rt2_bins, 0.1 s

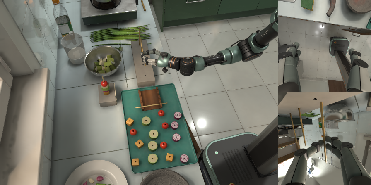R 561 -504 149, 72 -68 -13, 68 73 0, 1, tips 0 -10 146, 12 8 147, -12 8 147. L 411 362 278, 0 0 -100, 0 -100 0, 126, tips 0 75 145, 12 -74 147, -12 -74 147. Base. Camera 768 300 1014, -12 -55 -82, -97 25 -3

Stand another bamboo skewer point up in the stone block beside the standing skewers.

0 128 124 125 123 122 125 255 128 128 128 128 128 128 128 128 128 128 128 128 128 128 128 0 128 128 128 128 128 128 128 128 128 128 128 128
